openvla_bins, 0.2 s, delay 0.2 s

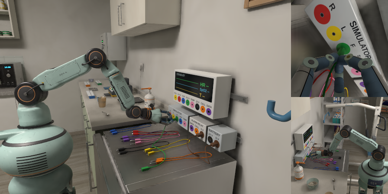R 156 138 1125, 88 21 41, 46 -28 -84, 0, tips 0 -10 147, 3 1 142, -10 4 147. Base. Camera 483, 0 -97 -24

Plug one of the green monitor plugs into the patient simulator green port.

128 128 128 128 128 128 0 128 125 130 131 129 130 124 130 130 128 128 128
